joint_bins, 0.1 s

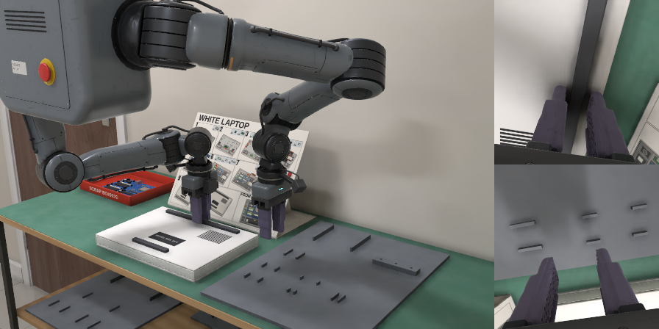R joints 77 45 -112 114 -65 -21 65, 353 -215 96, 0 0 -100, -100 -3 0, 40. L joints 0 -6 -18 96 -32 -100 -38, 391 56 50, -1 0 -100, 100 3 -1, 23. Torso joints 532. Base. Camera -691 -1025 671, 73 62 -30, 64 -77 -2

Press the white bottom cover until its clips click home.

128 128 128 128 128 128 128 110 124 128 127 133 128 126 129 64 128 128 128 128
